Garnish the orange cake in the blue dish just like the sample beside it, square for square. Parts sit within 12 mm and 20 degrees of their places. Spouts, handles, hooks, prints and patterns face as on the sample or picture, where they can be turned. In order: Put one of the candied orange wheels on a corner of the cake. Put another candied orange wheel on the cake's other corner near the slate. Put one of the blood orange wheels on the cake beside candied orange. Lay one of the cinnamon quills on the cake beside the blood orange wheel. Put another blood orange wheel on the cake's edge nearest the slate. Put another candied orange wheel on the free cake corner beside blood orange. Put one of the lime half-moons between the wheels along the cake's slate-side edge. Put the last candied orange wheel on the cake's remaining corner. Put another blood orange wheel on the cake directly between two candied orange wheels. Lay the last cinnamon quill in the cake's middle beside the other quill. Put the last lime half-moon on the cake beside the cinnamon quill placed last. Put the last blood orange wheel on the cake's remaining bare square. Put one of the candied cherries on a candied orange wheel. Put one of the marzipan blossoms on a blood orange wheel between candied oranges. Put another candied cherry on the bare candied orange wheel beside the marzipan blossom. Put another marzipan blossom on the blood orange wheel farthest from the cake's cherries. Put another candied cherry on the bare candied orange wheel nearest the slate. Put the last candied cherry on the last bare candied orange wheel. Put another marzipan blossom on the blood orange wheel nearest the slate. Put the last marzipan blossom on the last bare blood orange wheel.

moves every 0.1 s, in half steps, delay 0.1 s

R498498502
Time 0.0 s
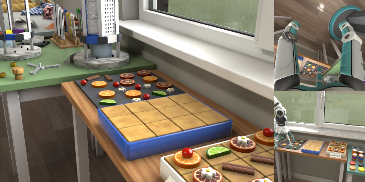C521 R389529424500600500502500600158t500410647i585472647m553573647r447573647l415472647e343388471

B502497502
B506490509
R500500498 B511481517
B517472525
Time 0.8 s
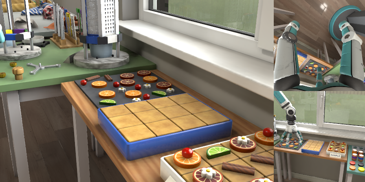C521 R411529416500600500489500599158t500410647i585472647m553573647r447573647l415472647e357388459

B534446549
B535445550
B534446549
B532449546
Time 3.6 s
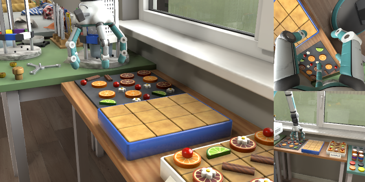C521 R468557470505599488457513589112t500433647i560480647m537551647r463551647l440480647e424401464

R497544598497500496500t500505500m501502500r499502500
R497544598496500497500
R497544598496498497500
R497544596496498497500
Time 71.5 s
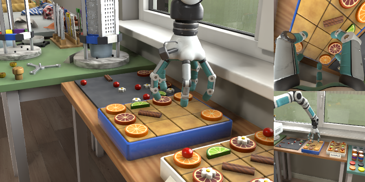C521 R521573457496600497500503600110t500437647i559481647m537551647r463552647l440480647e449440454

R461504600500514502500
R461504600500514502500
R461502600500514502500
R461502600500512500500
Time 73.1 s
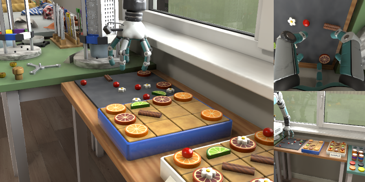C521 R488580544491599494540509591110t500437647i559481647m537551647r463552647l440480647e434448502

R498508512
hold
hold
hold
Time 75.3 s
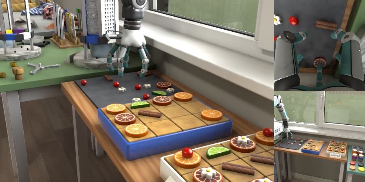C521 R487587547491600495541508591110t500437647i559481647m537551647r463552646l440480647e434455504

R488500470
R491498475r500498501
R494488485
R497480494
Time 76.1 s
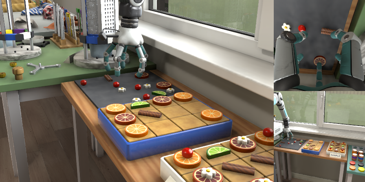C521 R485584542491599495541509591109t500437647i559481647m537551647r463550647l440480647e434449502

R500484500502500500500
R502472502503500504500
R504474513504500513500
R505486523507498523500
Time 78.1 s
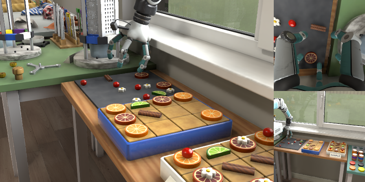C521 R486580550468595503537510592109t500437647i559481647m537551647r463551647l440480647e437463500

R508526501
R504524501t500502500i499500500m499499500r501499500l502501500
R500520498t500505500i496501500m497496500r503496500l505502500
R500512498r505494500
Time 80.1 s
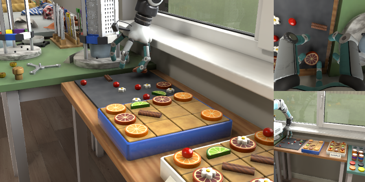C521 R487580550468595503537510592091t500446646i551484647m531543647r467544647l448484646e437465500

hold
hold
Rr501499500l501501500
R501496494
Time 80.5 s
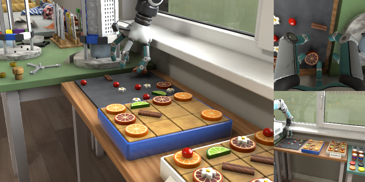C521 R487580550468595503537510592091t500446646i551484647m531543647r468543647l448484647e437465500

R504494482500502500500l501501499
R509490463500504500500
R514486437500508500500l501501499
R521482418500512500500
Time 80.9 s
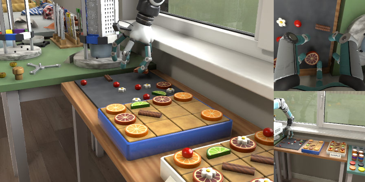C521 R489579545468595503539510592091t500446646i551484647m531543647r469543647l449484647e438462498

R526482407500514500500
R533480403500516500500
R539480404500516500500
R541480405500514500500
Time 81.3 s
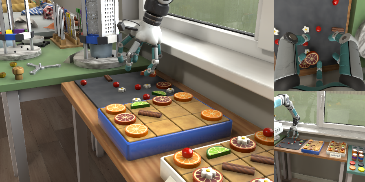C521 R496576525468595507549510586091t500446646i551484647m531543647r469543647l449484646e443452488

R541480405500514500500l501500500
R541478405500516500500l500500501
R541478407500516500500
R541480407498516500500
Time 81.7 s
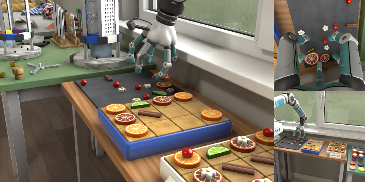C521 R505571504469594511559509580091t500446646i551484647m531543647r469543647l449483647e447449476

R541482407498514500500l501500500
R541482407500514500500r500500499
R540486409500516500500l501501499
R538490410500514500500
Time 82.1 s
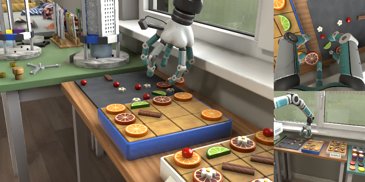C521 R515568484471594515568510573091t500446646i551484647m531543647r469543646l449483647e450449464

R535500420500512500500
R530508429498512500500r500499500
R524518443498510500500r500499501
R518524456500508498500l500501500
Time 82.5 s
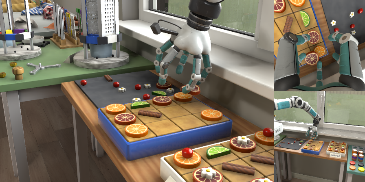C521 R523569467472594517575510566091t500446646i551483647m531543647r469544646l449483646e452456454

R512530473
R506530487
R500526498
R498516502t500498500i502499500m501502500r499500500l498500500
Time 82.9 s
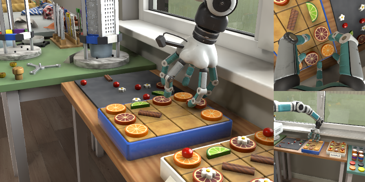C521 R525576462473594518576510564091t500446646i551484647m531543647r469544647l449483646e453466450

R494504503t500495500i505498500m504505500r496504500l494499500
R491496505t500492500i508497500m505507500r493507500l489498500
R494494503t500493500i508498500m505507500r493508500l489498500
Rt500495500m503504500r496505500l495498500
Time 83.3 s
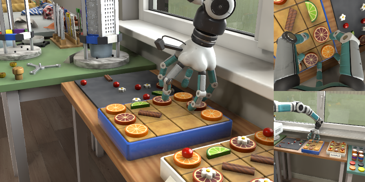C521 R524577463473595518576510564103t500440646i556482647m535548647r464548647l442482647e453466450

Rr500501500l500499500
R498498500
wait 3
R498498502
hold
hold
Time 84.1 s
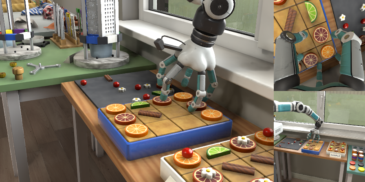C521 R524577463473595518576510564109t500437646i560481647m537550647r463551647l440480647e453466450

hold
R496482501
R491468509500498500500
R472466531500490500500
R448478554500480502500t500498500i502499500m501502500r499501500l499500500
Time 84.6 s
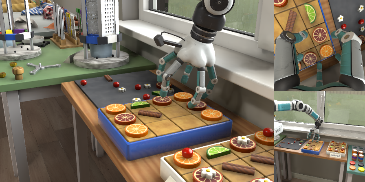C521 R524574464473595518576509564109t500437646i560481647m537550647r463551647l440480647e453462451

R436488570500476502500t500495500i505498500m503505500r497504500l496499500
R433496576500474500500l495498500
R431502578500474500500m503503500
R431506578500474500500l498499500
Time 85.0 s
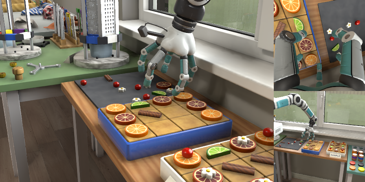C521 R511571478470595513564510576117t500433646i563479647m539554647r461554647l437480647e451448460

R431508576500474502500
R431508576500472502500
R433508576502472500500
R433508576502474500500
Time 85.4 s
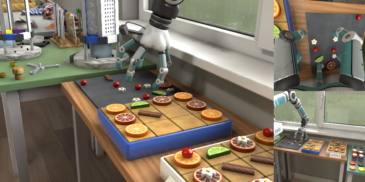C521 R496573495468594506547511588119t500432646i564479647m540555647r460555647l435479647e447441472

R434508574500474502500
R432508574500474502500
R431508576502474500500
R431508576502474500500
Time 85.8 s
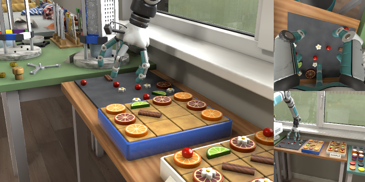C521 R481575512466594499528511595119t500432646i564479647m540555647r460555647l435479647e442439484

R433508576500474500500
R434508574500474502500
R439508567500476502500
R446506555502480500500
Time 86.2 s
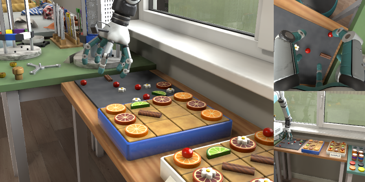C521 R467577529467594492508511599119t500432646i564479647m540555647r460555647l435479647e434439497

R460504541502486500500
R476502525500490500500
R489500511
hold
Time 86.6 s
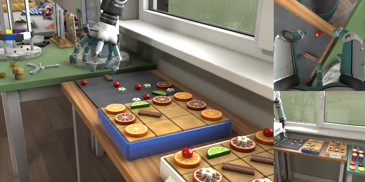C521 R458579539468594488496511599119t500432646i564479647m540555647r460555647l435479647e429440505

hold
hold
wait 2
R501498496
hold
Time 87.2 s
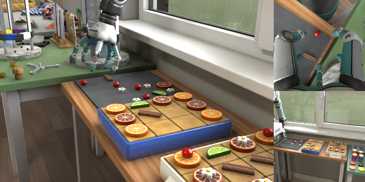C521 R457579539468594488495511599119t500432646i564479647m540555647r460555647l435479647e429440505

R501498496
hold
hold
R498510498
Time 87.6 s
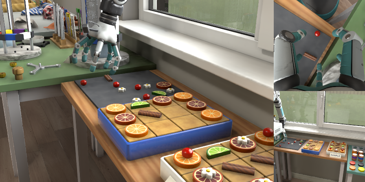C521 R458579539468594488495511599119t500432646i564479647m540555647r460555647l435479647e429440505

R498522498502498500500
R500526498
R500524498500500500500t500503500i499500500m499499500l501501500
R498518498t500506500i496501500m497496500r502497500l505502500
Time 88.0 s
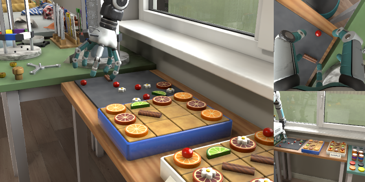C521 R458584539468594488495510599119t500432646i564479647m540555647r460555647l435479647e430443505

R498512498i493502500m495493500r505494500l508503500
R502506498i491503500m497496500r506492500l505501500
R504502499i496501500m497496500r502496500l505501500
R504502499i496501500m497497500r502496500l504501500
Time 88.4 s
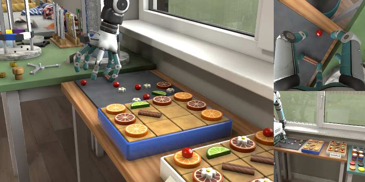C521 R458586539468594488495510599107t500438646i557481647m536550647r465550647l442481647e430446506

R504502499t500501500
Rt500502500r500498500
R500500498t500501500r500498500
R500496498t500504500i494502499m496495499r502494499l506503499
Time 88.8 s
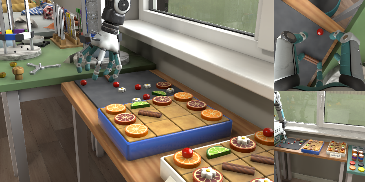C521 R459587539468594488495510599102t500439646i555482647m534547647r467548647l445481647e431447506

R500492498r503494499
R498486498t500505500i493503499m496494499r504492499l508504499
R498478498t500501500i503499500m502503500r497500500l497502500
R498468498m503504501r495501501l496502501
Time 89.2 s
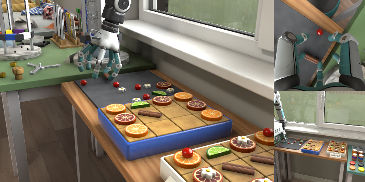C521 R459585539468594488495511599092t500443646i549484646m530542646r470546646l449480646e431446505

R498466498r494501501l495503501
R498480498l497503501
R500492498m501501500r498499500
Rl500502500
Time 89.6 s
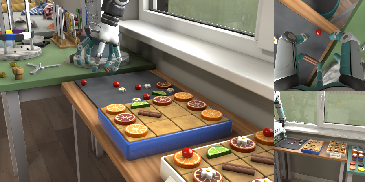C521 R459580539468594488495511599100t500443646i554482646m533546647r465548647l443482647e430442505

Rr499498500l501502500
Rr500497500l502502499
R501496496
R506490485500498500500l503502499
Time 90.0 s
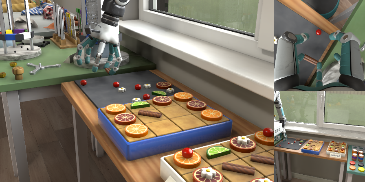C521 R459580539468594488495511599101t500443646i554482646m534547647r464548647l443482647e430442505

R514482470500492500500r501496500l503502500
R527478445500486500500
R540478425500482500500l503502500
R546482411500480500500r501496499
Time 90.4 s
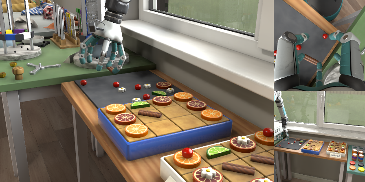C521 R464576530469594486487511599100t500443646i554482646m534547647r465548647l444482646e431439501

R551484408500478500500
R551486406500476500500
R549488406500476500500r501496500
R549488406500478500500l503503500
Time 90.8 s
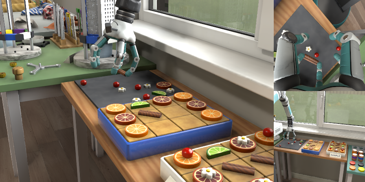C521 R475573510471594481471510595099t500443646i554482646m534547647r466547646l445481646e437435492

R549488406500478498500r500496500l503504500
R549488406498476498500
R549488406498476500500
R551488406498476500500
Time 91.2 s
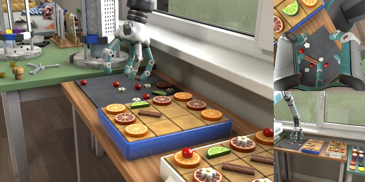C521 R486571489475594477454510588099t500443646i554482646m534547647r467547646l445481647e441433481

R551490406500478500500
R551490406500478498500
R549490406498476498500r499496500l502505500
R548490410498476500500
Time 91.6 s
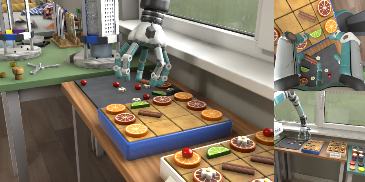C521 R498569469480594473440510579099t500443646i554482646m534547647r467547646l445481647e445433471

R546494411500478500500
R541500419500480500500r498496500
R538504426498482498500
R532510438498486498500
